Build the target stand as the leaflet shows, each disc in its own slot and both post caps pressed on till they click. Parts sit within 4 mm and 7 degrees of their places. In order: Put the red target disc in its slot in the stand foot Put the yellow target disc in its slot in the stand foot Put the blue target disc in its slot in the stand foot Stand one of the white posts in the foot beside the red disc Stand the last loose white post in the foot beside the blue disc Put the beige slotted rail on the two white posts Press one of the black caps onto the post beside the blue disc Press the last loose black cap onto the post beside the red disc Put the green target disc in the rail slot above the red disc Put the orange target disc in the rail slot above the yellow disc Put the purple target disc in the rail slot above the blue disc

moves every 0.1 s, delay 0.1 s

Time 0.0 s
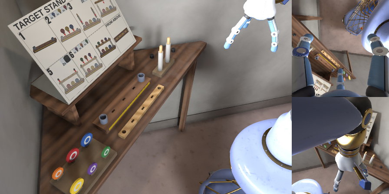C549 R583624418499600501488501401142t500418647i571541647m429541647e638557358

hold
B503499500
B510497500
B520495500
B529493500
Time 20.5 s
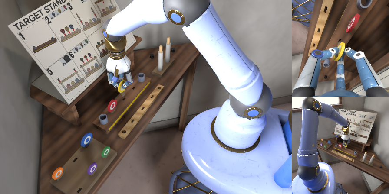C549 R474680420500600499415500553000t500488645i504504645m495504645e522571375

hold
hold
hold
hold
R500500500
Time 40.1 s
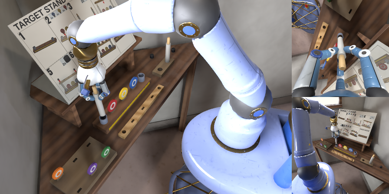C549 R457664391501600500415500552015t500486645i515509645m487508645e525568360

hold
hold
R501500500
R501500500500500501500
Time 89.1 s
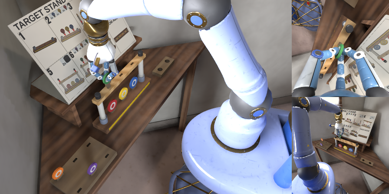C549 R464653404500600500417500555000t500488645i505504645m495504645e530564363

R500505500
R500505500
R500505500
R500504500
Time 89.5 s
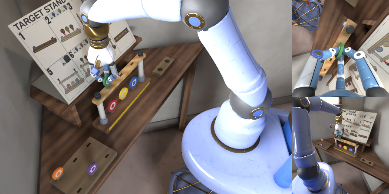C549 R464655404500600500417500555000t500488645i505504645m495504645e529565363

hold
hold
hold
Rt500514492i482489487m517489487
Rt500500499i499500500m501500500
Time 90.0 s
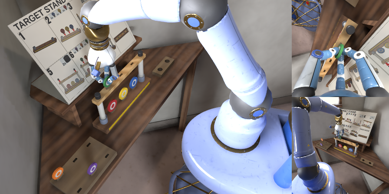C549 R464657404500600500417500555000t500488645i505504645m495504645e528565363

Rt500499500i501500500m499500500
Rt500499500i501501500m499501500
Rt500499499i501501499m499501499
Rt500498499i502501499m498501499
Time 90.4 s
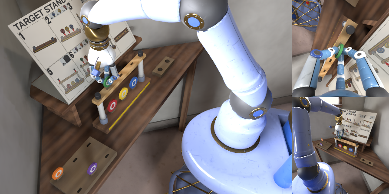C549 R464656404500600500417500555005t500485646i507505646m493506646e528565363

Rt500493500i509504500m492504500
Rt500492501i509504501m491504501
Rt500495501i508504501m492503502
Rt500500501
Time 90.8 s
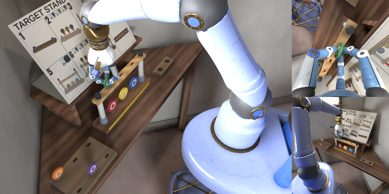C549 R464656404500600500417500555018t500479646i513508646m488508645e528565363

Rm497501501
Ri501501500
hold
hold
R501493501
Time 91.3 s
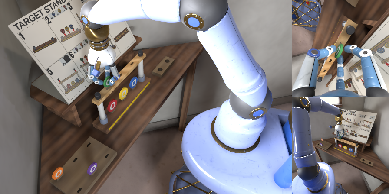C549 R464656404500600500417500555025t500479647i517510646m483510647e528565363

R501482501
R496474493
R489473481
R483483470500499499500
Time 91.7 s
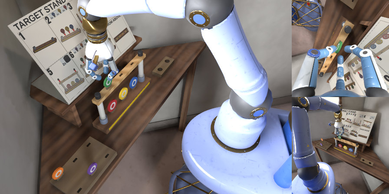C549 R463648401499600500417500555025t500479647i517511646m482510647e531564363

R479499463e491506484
R476512459
R476518458
R477520459500499501500
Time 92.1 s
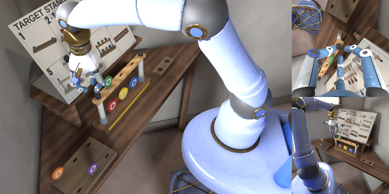C549 R454649385501600500416501554025t500479647i517511646m482510647e528566357

R477520459
R477520460
R477520460500499500500
R477520460
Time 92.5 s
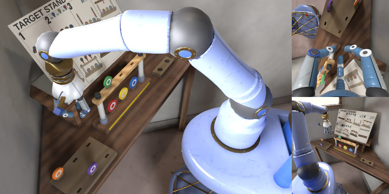C549 R444658366500600500416500554025t500479647i517511646m482510647e521572350

R477520459
R478521460
R478523461499499501500
R479527464
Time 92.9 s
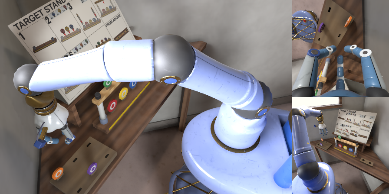C549 R434667348501600500415501553025t500479647i517511646m482510647e512582343

R481532468500499501500
R486532476
R493529487e492519491
R498520496
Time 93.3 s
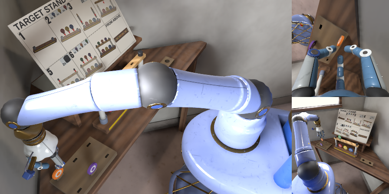C549 R427681335501600501415500552025t500479647i517511646m482510647e505595337

hold
R500501501
hold
hold
R500508500
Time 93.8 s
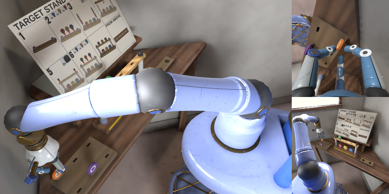C549 R427684335500600500415500552025t500479647i517511646m482510647e504598336

R499515500t500503500i499499500m503498500
R499518499500501500500t500505500i497497500m505497500
R500516499t500505500
R500510500t500505500i496498500m505497500
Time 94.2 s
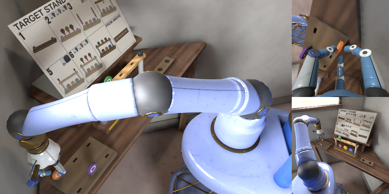C549 R426690335500600500415500553021t500482647i517510646m484509647e503600336

R500502500t500505500i496498500m505497500
Rt500505500i496498500m505497500
Ri496498501m505497500
R500500500t500500499i496497500m500499499
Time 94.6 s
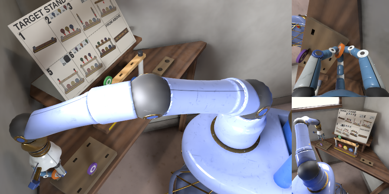C549 R426692334500600500415500553012t500487647i513508646m489507647e502601335

Ri495497500
Ri494496499
Ri494496499
Rt500506498i493495496m507496497
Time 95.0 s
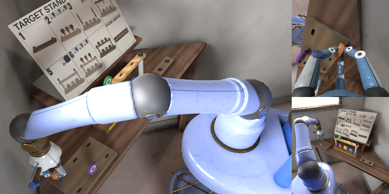C549 R426692334500600500415500553008t500486647i508506647m490506647e502601335

Rt500518490i481488485m520488486
R500498500t500528482i472482472m531482474
R500491500t500530480i470480469m532481470
R500483501
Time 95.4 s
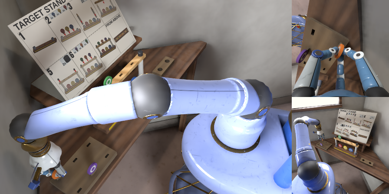C549 R426692334500600500415500553001t500488646i504504646m494504645e502601335

R502475503t500528481i469481469
R505470508m530482472
R512466519
R518464531
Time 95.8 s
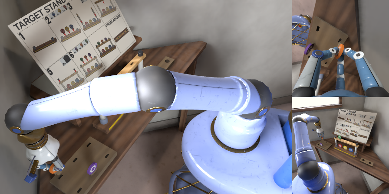C549 R427682336500600500415500553000t500488646i504504645m494504644e505595337

R521465538
R523468540
R523470540e519474514
R524470541500501499500e519477514
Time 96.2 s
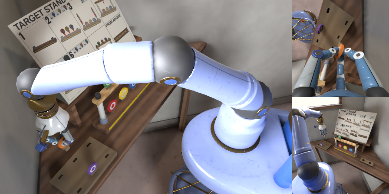C549 R436667351499600500415499553000t500488646i504504645m494504644e514581343

R524471541e519478516
R523472541e518481517
R524471541e518483517
R524470541e518485516
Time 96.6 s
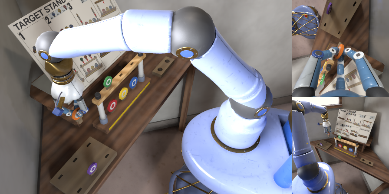C549 R446654369499600500415500553000t500488646i504504645m494504644e522571350

R524470541
R523471541
R523471541
R523471541
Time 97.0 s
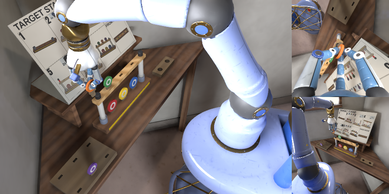C549 R456641388499600500415499553000t500488646i504504645m494504644e531564358

R523472541
R524475542
R525489542
R523507540
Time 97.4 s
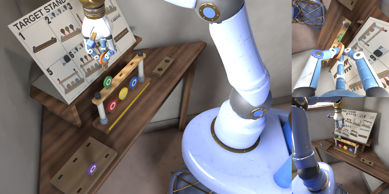C549 R466629406500600500415500553000t500488646i504504645m494504644e536561365

R516528529
R509543516
R504542507
R502531502e490504498
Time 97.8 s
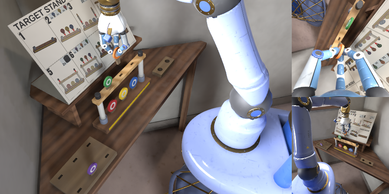C549 R473640419500600500415500553000t500488646i504504645m494504644e535562369

R501517500
R500507499
R500502500
hold
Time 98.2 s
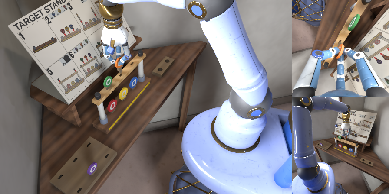C549 R474649420500600500415500553000t500488646i504504645m494504644e532563368

hold
hold
R500500499500499500500
R499502499500498500500
R499503500500498500500
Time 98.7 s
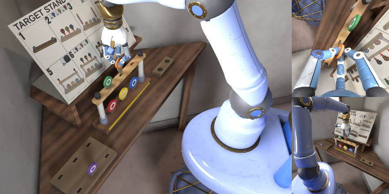C549 R474649420500600500415500552000t500488646i504504645m494504644e532563368

R500505500
R501505500
R501505500
R500505500
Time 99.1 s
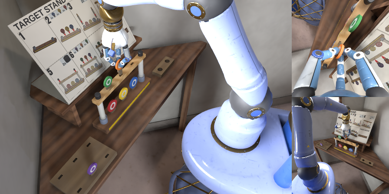C549 R474651420500600500414500551000t500488646i504504645m494504644e532563369

R499505500
R500505500
R500506500
R500506499
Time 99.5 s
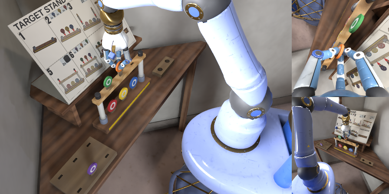C549 R474654420500600500414500551000t500488646i504504645m494504644e531564369

R500505500
R500505500
R500505500
R500503500
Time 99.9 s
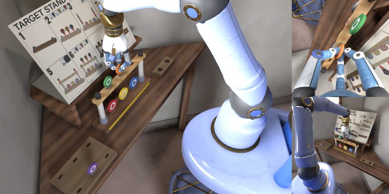C549 R474656420500600500414500551000t500488646i504504645m494504644e530564369

hold
hold
Rt500515492i483489487m517490488
Rt500500499i499500500m501500500
Rt500499500i501500500m499500500
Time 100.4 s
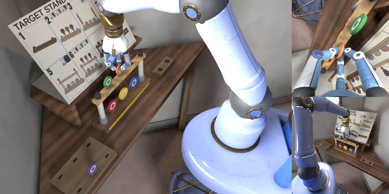C549 R474657420500600500414500551001t500488646i504504645m494504644e530564369

Rt500499500i501500500m499500500
Rt500499499i501500499m499500499
Rt500498499i502501499m498501499
Rt500492500i510505500m493504500
Rt500491500m492504501
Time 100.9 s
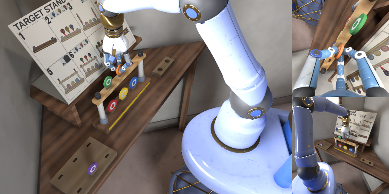C549 R474657420500600500414500551007t500485646i507506646m492506645e530564369

Rt500495501i509504501m493503502
Rt500500501m495502502
hold
Rt500502500
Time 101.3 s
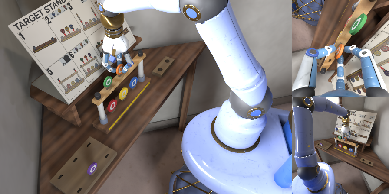C549 R474657420500600500414500551024t500478647i517510646m484510646e530564369

Ri501500500
hold
R500492500
R500480500
R499469494
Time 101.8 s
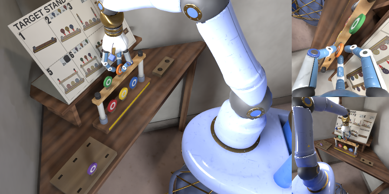C549 R474654420500600500414500551025t500480646i518511646m483510647e530564369

R496463483
R492473469
R488495458
R487512452
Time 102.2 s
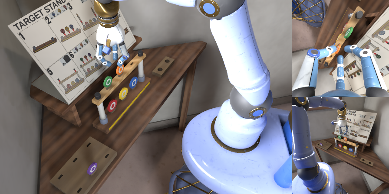C549 R471642410500600501414499551025t500480646i518511646m483510647e536561366

R487520452
R488523453
R488525453499501500500
R488524453e492506481
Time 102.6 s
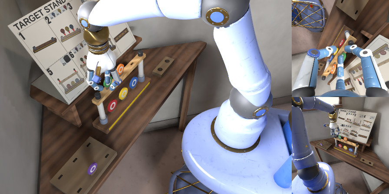C549 R466651388500600500414500552025t500480646i518511646m483510647e537561359

R487523453
R487524453
R488524454
R488524454
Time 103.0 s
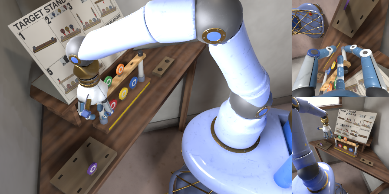C549 R460662367500600500415500552025t500480646i518511646m483510647e532564351

R488525454
R488527455
R489529457500500501500
R491529466
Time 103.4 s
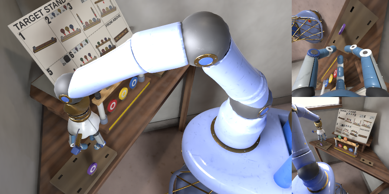C549 R456674347501600500415501552025t500480646i518511646m483510647e526570342

R494528480
R497520491
R500508498
R501501500
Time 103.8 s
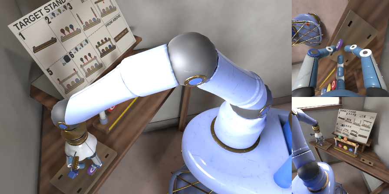C549 R453684338500600500415500552025t500480646i518511646m483510647e521576336

hold
hold
R500508500
R500516501500501500500t500502500i498498500m503498500
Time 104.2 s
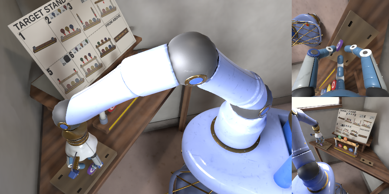C549 R454685338500600500415500552025t500480646i518511646m483510647e521576336

R500517501t500505500i496497500m505497500
R501515501
R501509500t500505500i496498500m505497500
R501503500t500505500i496498500m505497500
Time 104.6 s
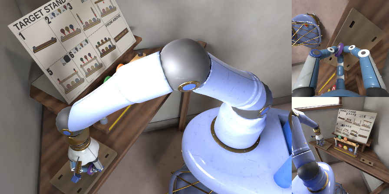C549 R454692338500600500415500553016t500484646i514508647m487508647e518579335

Rt500505500i496498500m505497500
Rt500502500i496497500m505497499
Rt500499500i495497500m501499499
Ri495497499
